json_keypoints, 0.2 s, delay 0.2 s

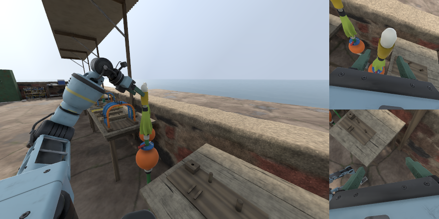R 524 -290 492, 36 46 -81, 86 -50 10, 110. L 369 668 510, 76 23 -60, 28 -96 0, 70. Base. Head 58 16. Camera 174 79 590, 51 82 -27, 85 -53 0
{"right": {"points": [480.0, -345.2, 589.6, 467.6, -258.1, 485.3, 579.5, -322.8, 498.9]}, "left": {"points": [277.1, 640.8, 582.3, 381.5, 625.3, 509.7, 355.9, 711.5, 510.1]}, "base": [0.0, 0.0, 0.000], "head": [1.012, 0.278]}

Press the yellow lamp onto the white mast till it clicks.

{"right": {"points": [479.9, -345.2, 589.4, 467.5, -258.1, 485.0, 579.4, -322.8, 498.7]}, "left": {"points": [206.7, 619.6, 596.2, 310.9, 603.8, 523.4, 285.4, 690.0, 523.7]}, "base": [-0.1, 0.1, 0.000], "head": [1.011, 0.278]}
